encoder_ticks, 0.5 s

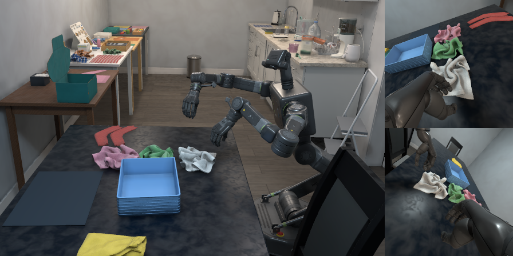R joints 108 29 -79 82 104 -63 -18, 597 -18 901, 3 8 -100, 34 94 9, 30, tips 15 25 124, 21 69 125, 4 69 125, -12 70 122, -28 71 109. L joints 93 69 -61 129 73 -90 84, 468 251 867, -5 -29 -95, -91 -37 16, 30, tips 15 -25 125, 21 -70 125, 4 -70 125, -13 -70 122, -28 -72 110. Torso joints 132. Base. Camera 651 2011 1632, -2 -93 -37, -100 2 2
3278,2373,1148,2977,3229,1334,1843,30,15,25,124,21,69,125,4,69,125,-12,70,122,-28,71,109,3101,2832,1358,3514,2874,1025,3006,30,15,-25,125,21,-70,125,4,-70,125,-13,-70,122,-28,-72,110,132,0,0,2048

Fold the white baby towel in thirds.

3278,2373,1148,2977,3229,1335,1843,29,15,24,124,21,70,125,4,69,125,-13,70,122,-28,72,109,3283,2728,1194,3506,2854,986,2991,30,15,-25,125,21,-70,125,4,-70,125,-13,-69,122,-28,-71,110,132,0,0,2048
